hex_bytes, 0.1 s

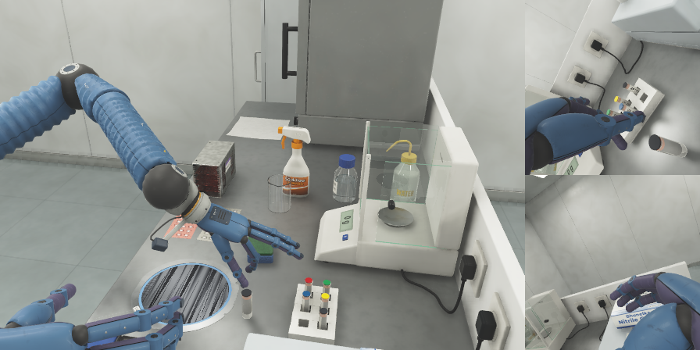R -160 349 379, 35 34 87, 94 -9 -34, 116, tips 15 -27 139, 23 111 142, 6 111 142, -11 111 137. L -54 613 778, 19 95 23, -96 13 23, 34, tips 67 -68 129, 23 -63 142, 4 -172 117, -18 -163 112. Camera 729, 0 46 89, 100 1 0

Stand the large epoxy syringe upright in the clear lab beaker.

7FE80480280080080000080080080080080080080080080080080080080D8178657FD7EE823B75800800800800800800800800800800800800
